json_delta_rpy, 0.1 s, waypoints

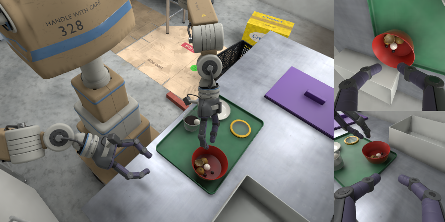R 514 -176 136, 69 51 -51, 59 -80 -1, 29, tips 0 -23 146, 0 23 147. L 605 8 117, 43 -37 -82, -2 91 -41, 26, tips 0 22 146, 0 -21 146. Base. Camera 713 -317 734, -38 43 -82, 75 67 1

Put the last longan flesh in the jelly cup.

{"right": {"position": {"x": -0.2, "y": 1.3, "z": -0.7}, "grip": 0.24, "thumb": {"thumb_x": 0.0, "thumb_y": 0.1, "thumb_z": 0.0}, "index": {"index_x": 0.0, "index_y": -0.2, "index_z": 0.0}}, "left": {"position": {"x": -0.3, "y": -0.8, "z": 0.0}, "rotation": {"roll": -0.5, "pitch": -0.2, "yaw": 0.0}, "thumb": {"thumb_x": 0.0, "thumb_y": 0.1, "thumb_z": 0.0}, "index": {"index_x": 0.0, "index_y": -0.3, "index_z": 0.1}}, "base": {"forward": 0.1, "left": -0.1, "turn_left": 0.0}}
